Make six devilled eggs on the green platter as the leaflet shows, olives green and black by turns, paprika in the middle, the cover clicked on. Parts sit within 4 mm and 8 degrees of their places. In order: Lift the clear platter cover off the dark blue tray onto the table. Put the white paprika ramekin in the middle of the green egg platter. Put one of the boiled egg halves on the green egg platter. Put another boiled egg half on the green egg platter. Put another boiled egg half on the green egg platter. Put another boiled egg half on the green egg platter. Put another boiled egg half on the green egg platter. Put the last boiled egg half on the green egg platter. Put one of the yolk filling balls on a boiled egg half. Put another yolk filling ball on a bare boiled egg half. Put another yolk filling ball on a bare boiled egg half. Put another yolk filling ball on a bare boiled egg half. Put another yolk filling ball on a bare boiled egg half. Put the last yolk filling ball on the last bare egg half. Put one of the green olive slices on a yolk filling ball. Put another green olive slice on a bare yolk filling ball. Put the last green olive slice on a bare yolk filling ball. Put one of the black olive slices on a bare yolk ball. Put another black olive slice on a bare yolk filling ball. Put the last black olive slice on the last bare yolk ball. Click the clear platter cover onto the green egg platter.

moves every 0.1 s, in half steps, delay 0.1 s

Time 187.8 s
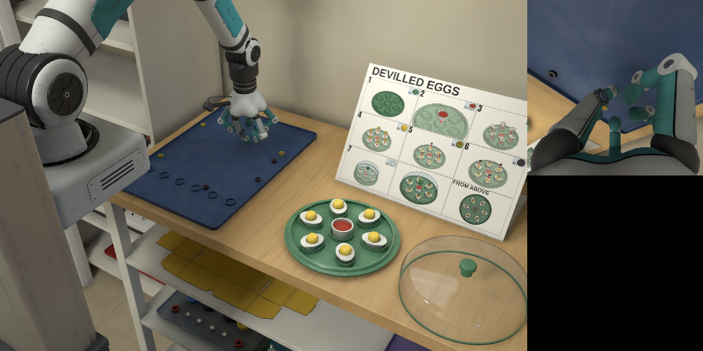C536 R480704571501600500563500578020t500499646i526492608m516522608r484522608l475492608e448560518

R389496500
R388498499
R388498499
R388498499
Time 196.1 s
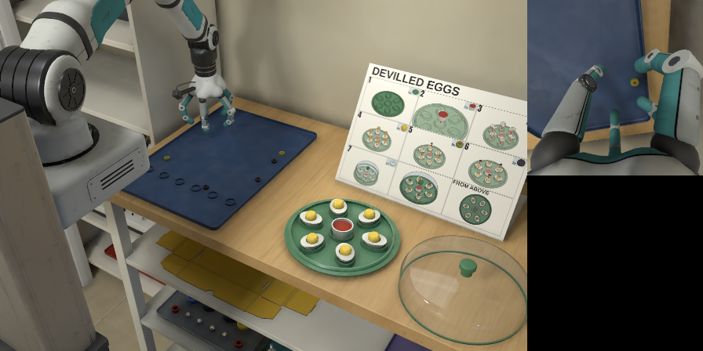C536 R455708605500600500525500597092t500449656i567478645m533545644r467545644l434479645e433577532

Rt500473492l472491488
Rt500491496i512496492m505507498r495507498l488496491
Rm503504499r497504499l490497492
Rt500503499i502499498m500500499r500500499
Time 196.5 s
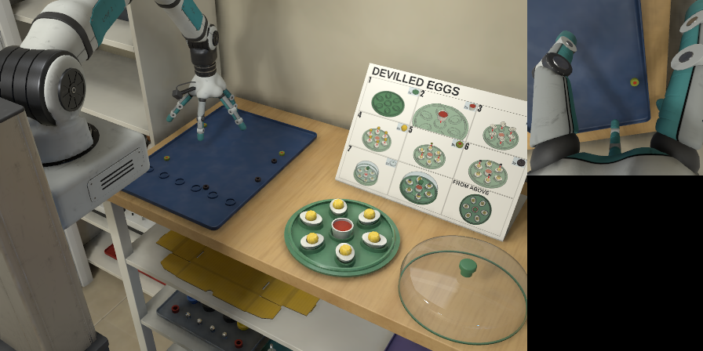C536 R455708605500600500525500597158t500411647i611464631m550570648r449570647l394466635e433577532

Rt500507500m497496500r503496500
Rt500510500m495493500r506492500
Rt500511500m494492500r506491500
Rt500509500m494491500r506491500
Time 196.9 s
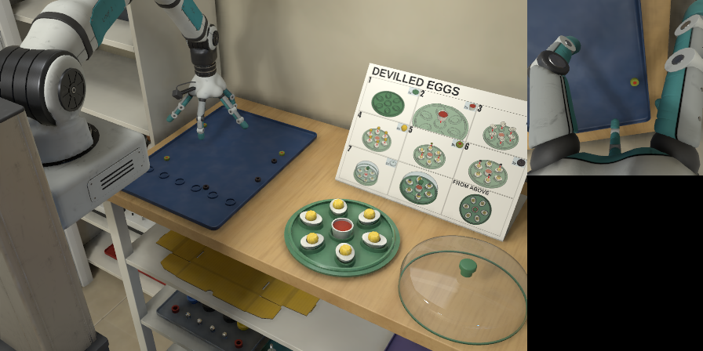C536 R455708605500600500525500597146t500419647i610464631m548566647r452566647l387464629e433577532

Rt500507500m494491500r506491500
Rt500505500m494491500r507491500
Rt500505500m494491500r507491500
Rt500506500m493491500r507491500
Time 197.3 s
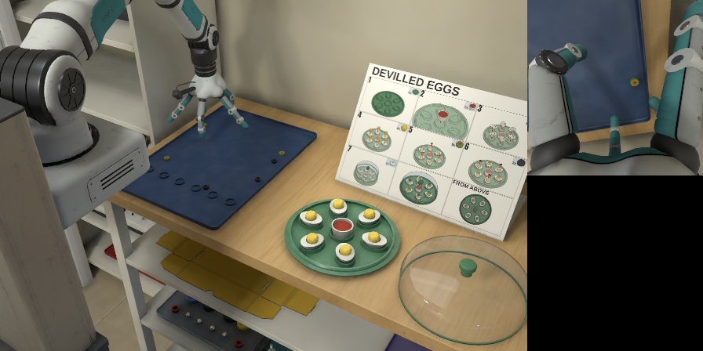C536 R455708605500600500525500597123t500429647i610464632m541555647r460555647l387464629e433577532

Rt500507500m493491500r507491500
Rt500508500m493491500r507490500
Rt500508500m493491500r507490500
Rt500508500m493491500r507490500
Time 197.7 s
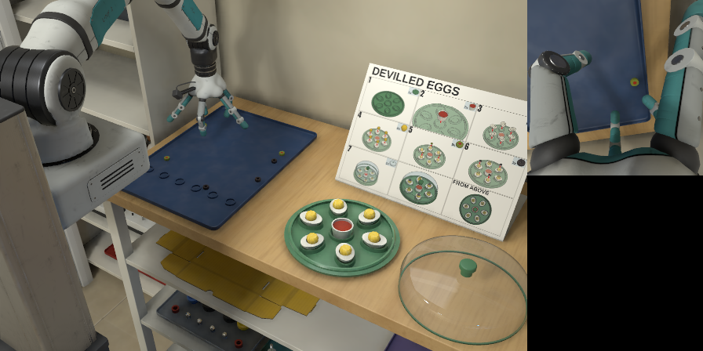C536 R455708605500600500525500597099t500437647i610464632m533545647r468544647l387464629e433577532

Rt500508500m493490498r507490497
Rt500509499m493490493r507490492
Rt500510500m493490490r507491489
Rt500510500m494491488r506491489
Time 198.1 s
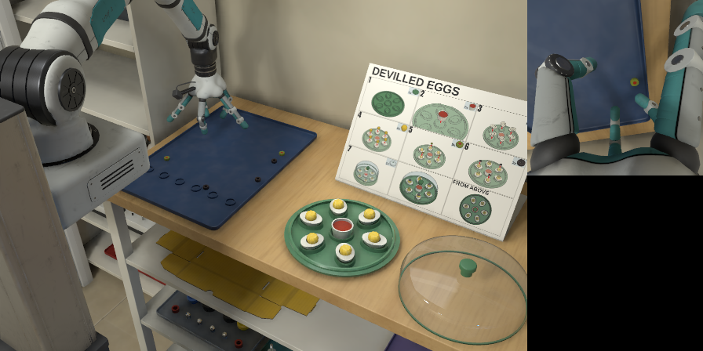C536 R455708605500600500525500597072t500447646i610464632m524533643r477532642l387464629e433577532

Rt500511496m494492492r506492493
Rt500511491m494492495r506491496
Rt500511488m494491498r506492498
Rt500511490m496495499r504495499
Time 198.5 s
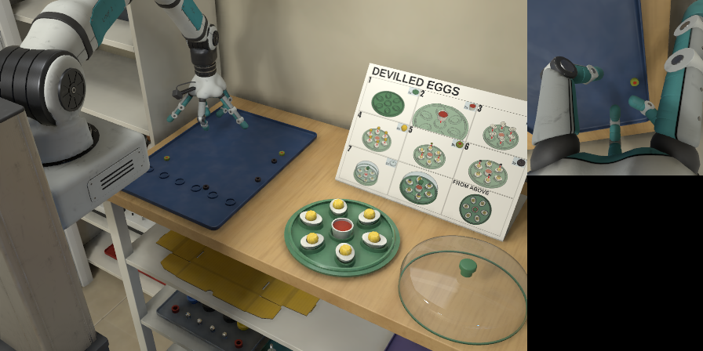C536 R455708605500600500525500597046t500462641i610464632m517523633r484522633l387464629e433577532

Rt500510494m497496500r503497500
Rt500509497m498498500
Rt500507499
Rt500505500r500499500
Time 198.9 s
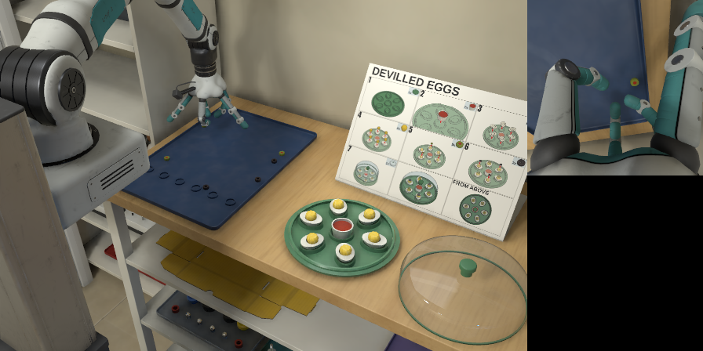C536 R455708605500600500525500597030t500474632i610464632m513518633r488518633l387464629e433577532

Rt500502500
Rt500502499i502500498m499498499r501498499l501500501
Rt500501500i503499497m500499500r500499500l501500500
Rt500501500r501499500
R499496498t500503499i501500499m498498499r501498499l501500501
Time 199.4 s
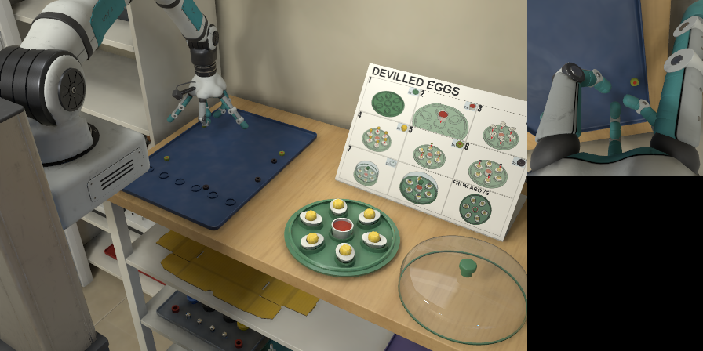C536 R455708605500600500525500597026t500478632i610464632m512517632r488516632l388464630e433577532

Rt500501500i504499496m500501500r500501500l496499496
R500496497l496499496
Ri504499496l497499497
Rl497499497
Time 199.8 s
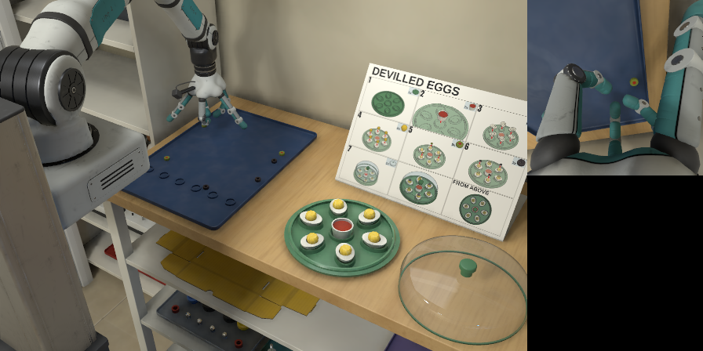C536 R455707605500600500525500597025t500479632i610464632m512517632r488517632l389464631e433577532

Ri504499496l498499498
R500496497i502499498l497499497
hold
Ri503499497l498499498
hold
R500496497
hold
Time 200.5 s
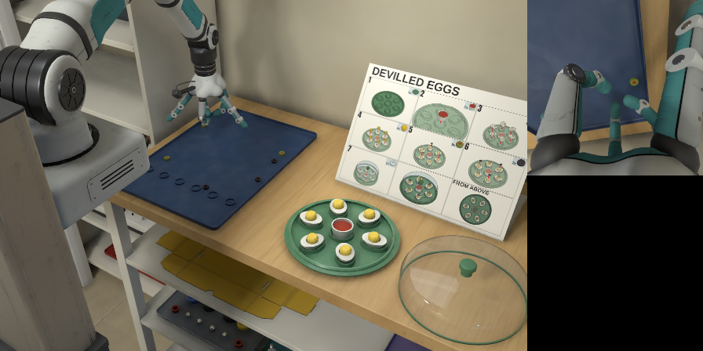C536 R455707605500600500525500597026t500479632i611464631m512517632r488517632l388464630e433576532

hold
hold
R499496498
hold
hold
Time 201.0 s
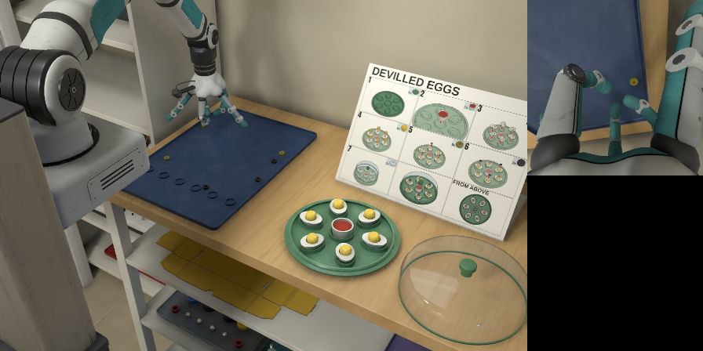C536 R455707605500600500525500597026t500479632i611464631m512517632r488517632l387463629e433576532

hold
hold
R500496497
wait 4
R500496497
hold
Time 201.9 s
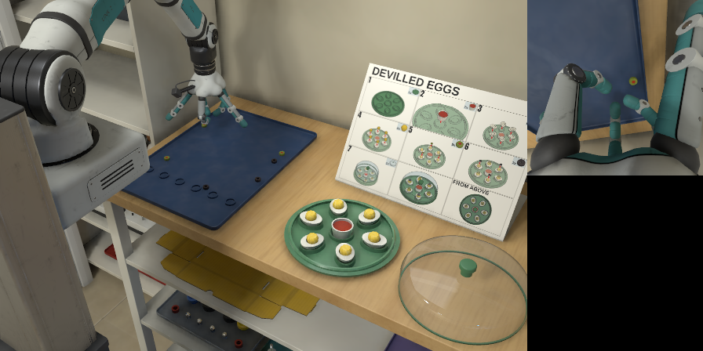C536 R455706605500600500525500597026t500479632i611464631m512517632r488517632l387463629e433576532

hold
hold
hold
R500496497
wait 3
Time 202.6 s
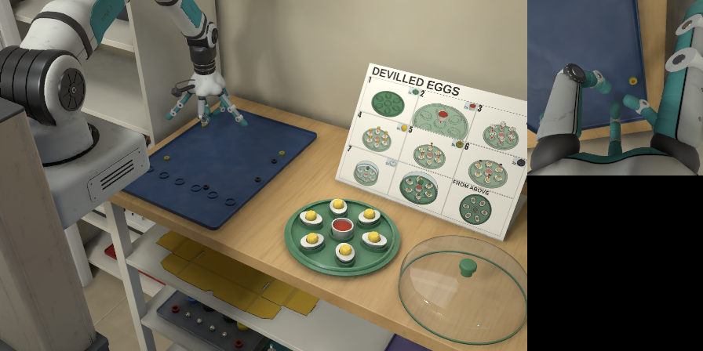C536 R455706605500600500525500597026t500479632i611464631m512517632r488517632l387463629e433576532

hold
hold
R500496497
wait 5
R507490496505500503500
R516486497510500510500
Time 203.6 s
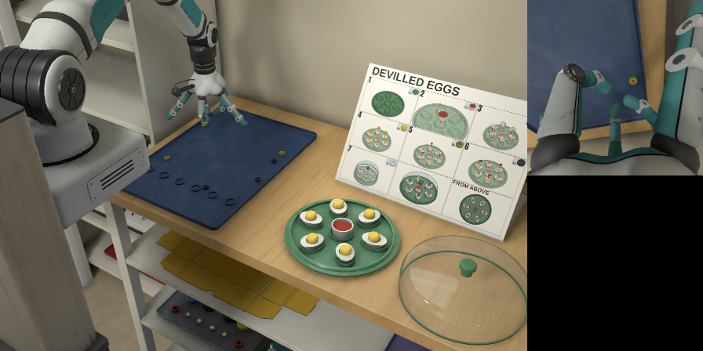C536 R455706605500600500525500597026t500479632i611464631m512517632r488517632l387463629e433575531

R519496498512500511500
R515510496510500510500
R507510496508500506500
hold
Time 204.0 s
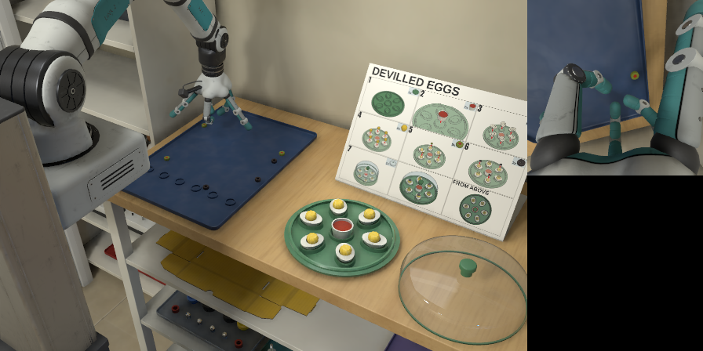C536 R458706605492599508526494596026t500479632i611464631m512517632r488517632l387463629e437574530

hold
Rt500500501i502499498l501500501
Rt500503505i492503507m498498502r501498503l511505510
Rt500522506i466513521m501501514r498505515l539516524
Rt500537501i438524526m501502520r498507521l563526527
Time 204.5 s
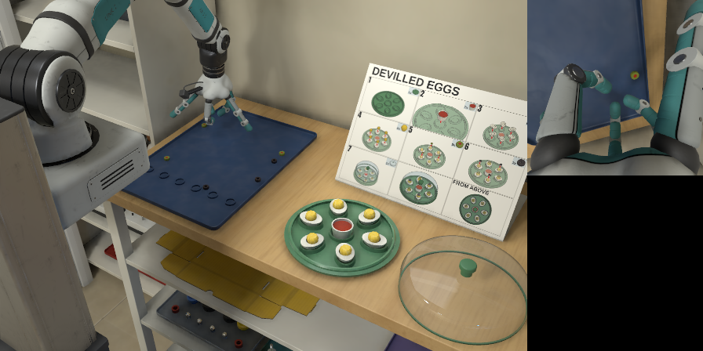C536 R458706605492599509526493596026t500479633i611464631m512517632r488517632l387463629e437574529

Rt500541492i428527519m504507519r497508518l571529518
Rt500527491i446520507m500501509r502500508l552521506
Rm502503504
Rt500503499i486505498m496495499l513505498
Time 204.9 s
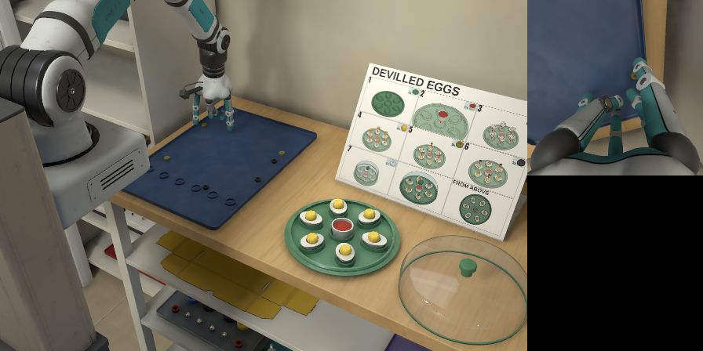C536 R458706605492599509526493596037t500521633i543490658m516524655r484526655l457493657e437574529

Rt500497503i489503496m496494495r502496497l511502496
Rt500493506i489502485m495493483r502495486l511500485
Rt500483511i493499467m498496467r500497468l508497467
Rt500480512i502496458m505505460r495503460l498494459
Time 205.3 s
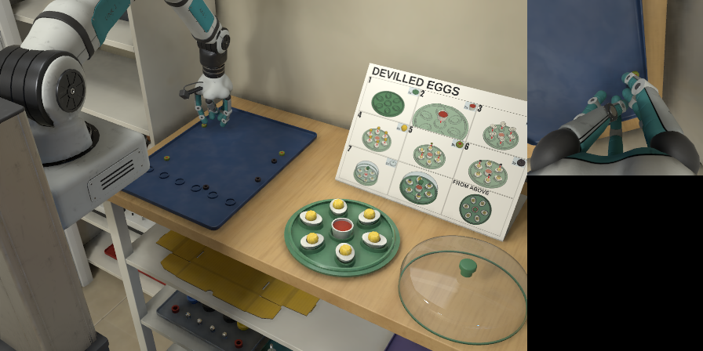C536 R458706605492599509526493596024t500521634i523496652m510516650r489518651l477498652e437574529

Rt500480512i508495467m504508471r495506467l492494468
Rt500485510i508496483m501507484
Rt500494503m502504497
Rt500498501i502499498m502502497r499502498l498499498
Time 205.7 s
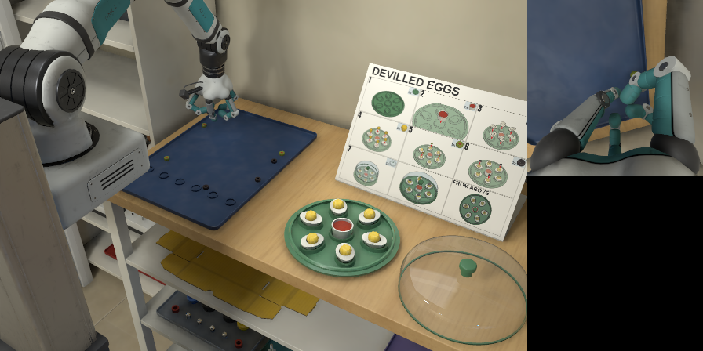C536 R458706605492599509526493596018t500503645i523493611m514519613r485519612l477493612e437574529

R497496500
R484490508m501501497
R468484521
R463494525
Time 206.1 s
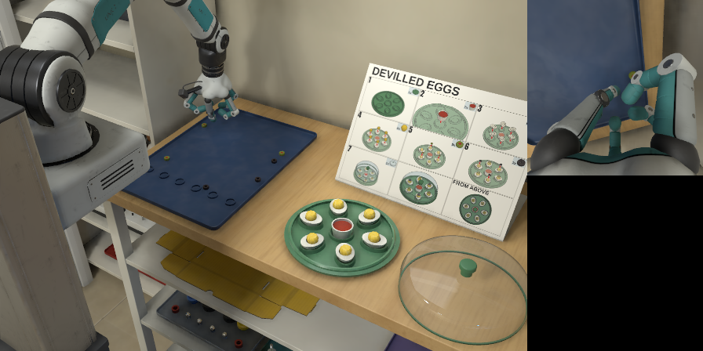C536 R457706606492599509526493596020t500500646i525492608m516521609r484522609l474492609e436574530

R467508519
R479508509
hold
hold
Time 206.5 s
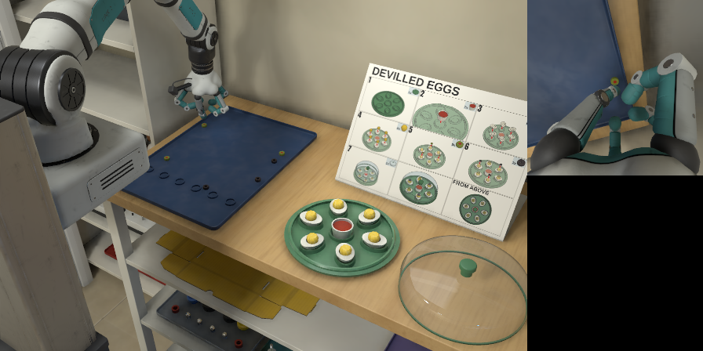C536 R450706611492599509526493596020t500500646i526492608m516522608r484522608l474492609e433576532

hold
hold
R500514500
R498530501
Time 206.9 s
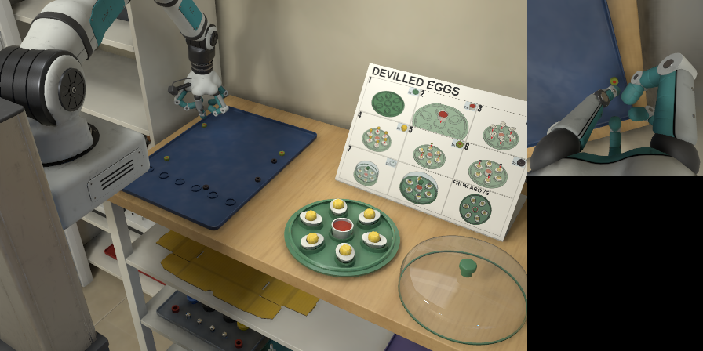C536 R450706611492599509526493596020t500500646i526492608m516522608r484522608l474492609e433576532

R497530500
R499518498
R500508497
R502504496
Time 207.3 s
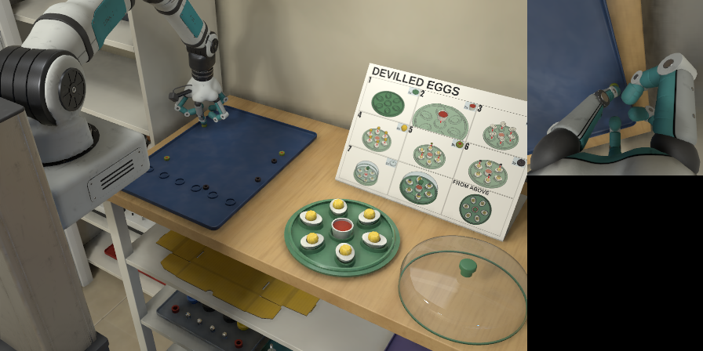C536 R449712612492599509526493596021t500501646i526492608m516522608r484522608l474492609e433581533

R508502488
R515502480t500497502
R519500476t500496503
R521500475t500495503
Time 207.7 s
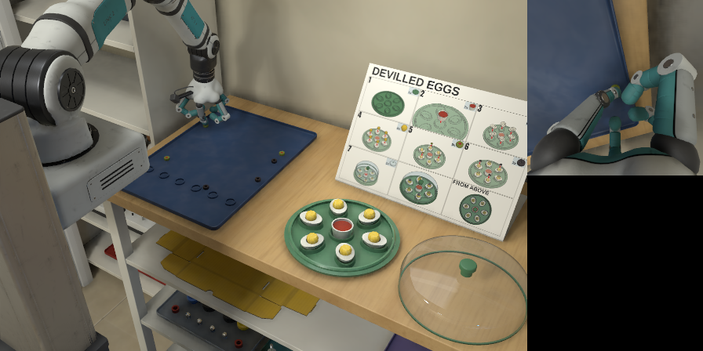C536 R451712610492599509526493596022t500503645i526492608m516522608r484522608l474492609e434580533

R519500476t500494503
R515502477t500496502
R510502484t500494503
Rt500494503
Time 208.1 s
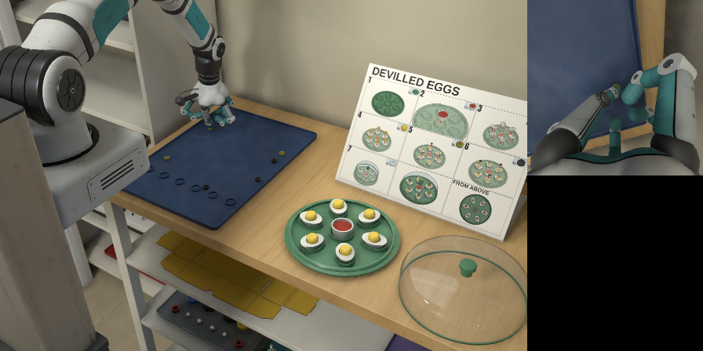C536 R454712607492599510526493596022t500502645i526492608m516522608r484522608l474492609e436578531

Rt500493503
Rt500493503
Rt500493504
Rt500494503
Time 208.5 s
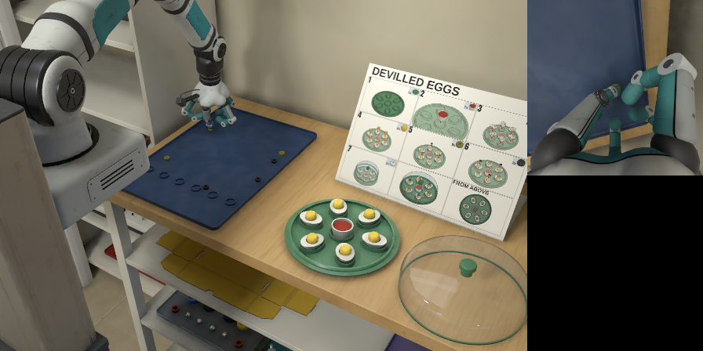C536 R455712606492599509526493596021t500501645i526492608m516522608r484522608l474492609e436578531

hold
Rt500494503
hold
Rt500495503
hold
Rt500494504
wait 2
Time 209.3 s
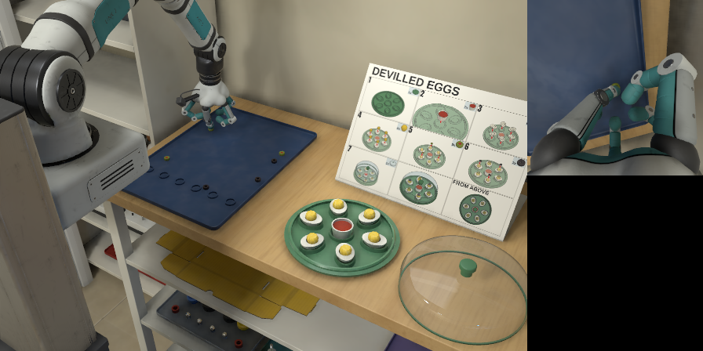C536 R455712606492599509526493596020t500500646i526492608m516522608r484522608l474492609e436578531

Rt500493503
Rt500495502
Rt500494503
Rt500494503
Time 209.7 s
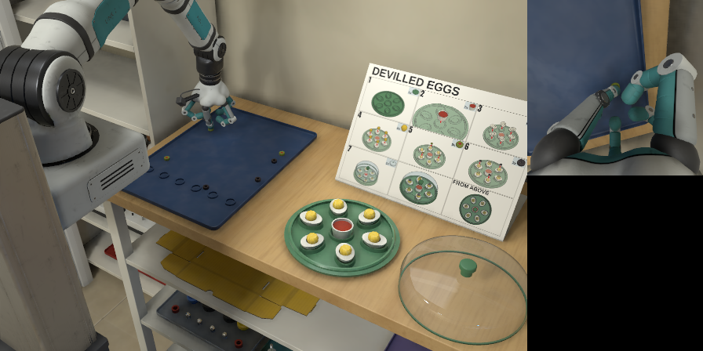C536 R455712606492599509526493596020t500500647i526492608m516522608r484522608l474492609e436578531

hold
Rt500493503
hold
Rt500494503
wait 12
Rt500495502
hold
hold
hold
Rt500496503
hold
